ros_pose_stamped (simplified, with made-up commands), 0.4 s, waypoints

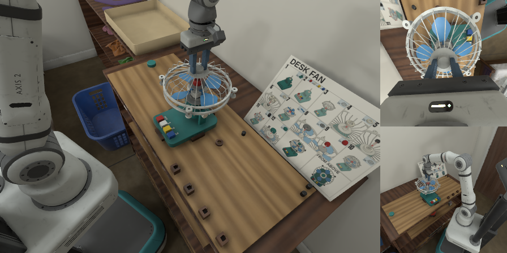R 542 -148 273, 0 0 -100, -92 39 0, 32. Base. Camera 54 -438 674, 53 34 -78, 57 -82 3
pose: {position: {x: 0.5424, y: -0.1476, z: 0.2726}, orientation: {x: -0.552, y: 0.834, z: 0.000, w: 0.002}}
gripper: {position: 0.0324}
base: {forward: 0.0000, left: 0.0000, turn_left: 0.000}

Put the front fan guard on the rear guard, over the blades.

pose: {position: {x: 0.5418, y: -0.1475, z: 0.2551}, orientation: {x: -0.552, y: 0.834, z: 0.000, w: 0.002}}
gripper: {position: 0.0003}
base: {forward: 0.0002, left: 0.0000, turn_left: -0.001}
